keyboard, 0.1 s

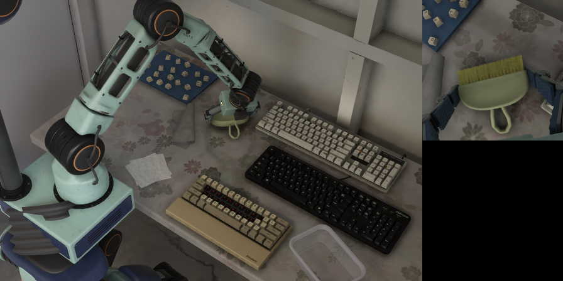R 60 1311 1406, -13 85 50, 97 1 24, 120. Base. Camera 1332, 0 71 70, 100 0 0

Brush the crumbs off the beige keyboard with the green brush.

> f1 x13
